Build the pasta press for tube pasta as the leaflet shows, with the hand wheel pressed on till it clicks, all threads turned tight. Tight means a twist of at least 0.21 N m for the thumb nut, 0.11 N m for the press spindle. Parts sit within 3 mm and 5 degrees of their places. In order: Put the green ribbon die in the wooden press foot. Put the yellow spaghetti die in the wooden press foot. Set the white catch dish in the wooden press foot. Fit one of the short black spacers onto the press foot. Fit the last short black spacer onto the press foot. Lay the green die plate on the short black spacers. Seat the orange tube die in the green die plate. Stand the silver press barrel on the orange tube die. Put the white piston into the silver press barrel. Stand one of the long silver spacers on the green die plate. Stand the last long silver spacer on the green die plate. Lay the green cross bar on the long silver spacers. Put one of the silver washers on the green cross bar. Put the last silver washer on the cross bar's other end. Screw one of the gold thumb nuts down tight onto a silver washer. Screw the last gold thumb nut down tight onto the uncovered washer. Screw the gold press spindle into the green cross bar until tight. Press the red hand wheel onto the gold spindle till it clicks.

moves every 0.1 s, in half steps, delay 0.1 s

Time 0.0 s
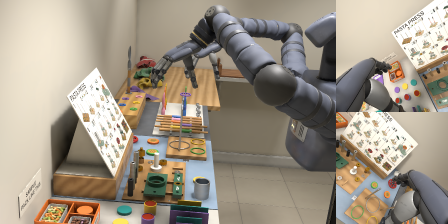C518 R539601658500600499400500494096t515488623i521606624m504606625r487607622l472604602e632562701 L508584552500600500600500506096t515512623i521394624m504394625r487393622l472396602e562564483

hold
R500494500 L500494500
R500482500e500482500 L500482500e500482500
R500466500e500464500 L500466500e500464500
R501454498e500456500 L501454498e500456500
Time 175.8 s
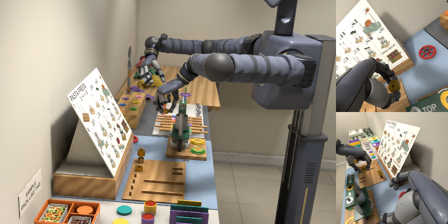C518 R493622710548573452430500429062t514508624i524585625m506585625r490540566l478539560e557596786 L505634653500600500600500501022t516471624i524435625m506435625r490458557l478459551e541574571

L533460591500486500500e472480599
L542464590500486500500e478484604
L547468586500486500500e487480603
L550474579500486500500
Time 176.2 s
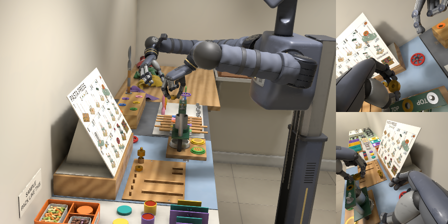C518 R494622710548573452430500429062t514508624i524585625m506585625r490540566l478539560e557597786 L513626673500600500599500512022t516471624i524435625m506435625r490458556l478458551e535569593

L550484569500488500500
L539500548
L523512525
L510512507
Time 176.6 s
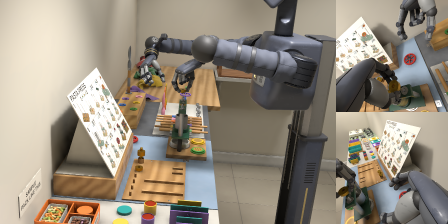C518 R494622710548573452430500429062t514508624i524585625m506585625r490540566l478539560e557597786 L523624686500600499598500519022t516471624i524435625m506435625r490458556l478458551e534567611

hold
hold
hold
L500500500
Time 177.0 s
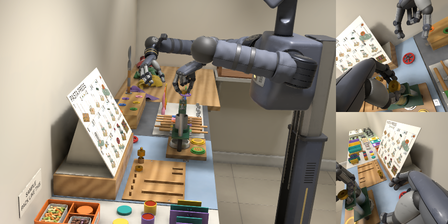C518 R493622710548573452430500429062t514508624i524585625m506585625r490540566l478539560e557597786 L523625687500600500598500519022t516471624i524435625m506435625r490458556l478458551e534568613

L498502499502498501500
L498510499
L501516498
L500518500
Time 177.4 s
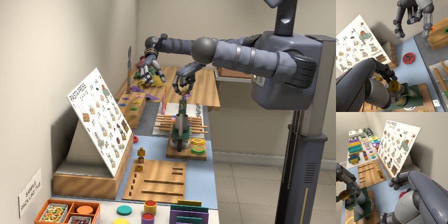C518 R494622710548573452430500429062t514508624i524585625m506585625r490540566l478539560e557597786 L523627687500600500598500520022t516471624i524435625m506435625r490458556l478458551e534569613

L500518500
L500516500
L501512498500508500500
L501506498500540500500e496518462
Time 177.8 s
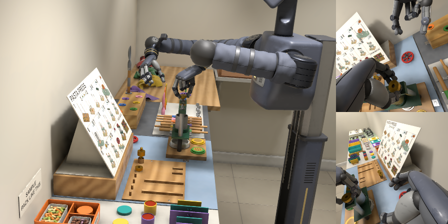C518 R494622710548573452430500429062t514508624i524585625m506585625r490540566l478539560e557597786 L523630687500600500598500519022t516471624i524435625m506435625r490458556l478458551e533571613

L500502500500574500500
L500502497501598498500
L500502497501608498500
L501502498500604500500
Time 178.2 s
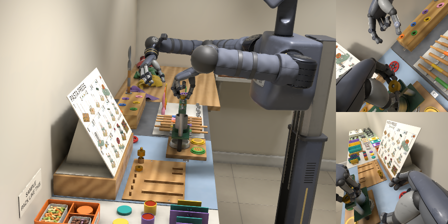C518 R494622710548573452430500429062t514508624i524585625m506585625r490540566l478539560e557597786 L523631687500600500592500461022t516472624i524435625m506435625r490458556l478458551e533574599

L501502498500596500500
L500502500500588500500
L500502500501582498500
L500502497501578498500
